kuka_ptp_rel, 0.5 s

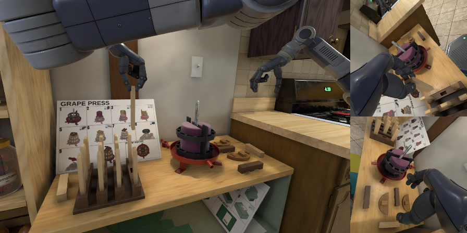R joints 67 57 -55 116 85 -98 -22, 387 -209 343, 0 0 -100, 50 87 0, 69, tips 15 4 124, 24 89 126, 6 88 125, -10 40 66, -21 39 59. L joints 68 77 -66 79 109 -104 -75, 434 337 343, 0 0 -100, 0 100 0, 7, tips 15 -35 124, 24 -57 126, 6 -58 125, -10 -41 57, -21 -41 52. Torso joints 657. Base. Camera -131 421 383, 90 -38 -23, -38 -92 4

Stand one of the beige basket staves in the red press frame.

R: PTP_REL {A1 0.10, A2 -0.09, A3 -0.03, A4 0.19, A5 -0.03, A6 -0.02, A7 0.04}
L: PTP_REL {A1 -14.28, A2 4.19, A3 0.29, A4 -4.07, A5 -0.84, A6 8.32, A7 12.29}
L: GRIP(0.0)
L: SET_ring({ring_x -0.9, ring_y -1.2, ring_z -0.9})
